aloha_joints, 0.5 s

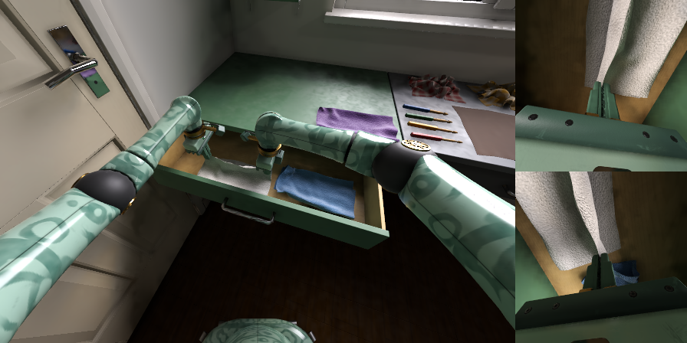R joints 88 8 -89 64 96 -93 15, 623 -35 686, 12 -1 -99, 94 -32 11, 2. L joints 74 12 -41 48 75 -105 -55, 696 192 686, 10 -7 -99, -95 31 -11, 2. Torso joints 170. Base. Head 0 52. Camera 222 0 1194, 61 0 -79, 0 -100 0
[1.298, 0.205, -0.714, 0.833, 1.301, -1.837, -0.961, 0.02, 1.544, 0.138, -1.551, 1.117, 1.668, -1.619, 0.255, 0.02, 0.170, 0.000, 0.000, 0.000, 0.000, 0.908]

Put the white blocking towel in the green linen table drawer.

[1.364, 0.120, -0.738, 0.578, 1.209, -1.629, -1.135, 0.00, 1.513, 0.091, -1.546, 0.979, 1.606, -1.552, 0.156, 0.00, 0.170, 0.000, 0.000, 0.000, 0.000, 0.908]
